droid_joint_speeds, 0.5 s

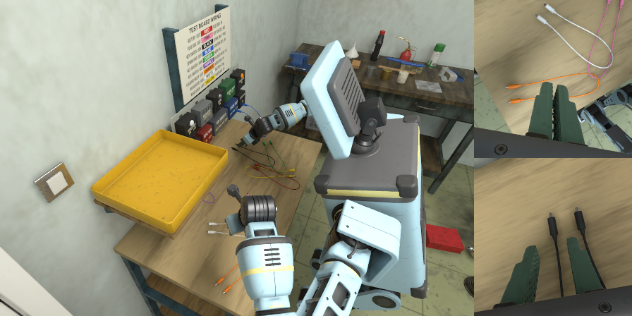R joints 107 48 -97 98 46 -62 73, 639 -292 71, 61 -11 -79, -17 -99 1, 31. L joints 118 87 -64 140 -74 83 -164, 352 300 276, 34 -28 -90, -64 -77 0, 4. Torso joints 426. Base. Camera 143 738 981, 34 -67 -66, -89 -46 1

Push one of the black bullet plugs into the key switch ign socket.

[0.00, -0.02, -0.03, -0.04, -0.01, 0.03, 0.02, 0.72, 0.01, 0.00, 0.01, 0.00, 0.01, 0.01, 0.00, 0.94, -0.003, 0.000, 0.000, 0.000]
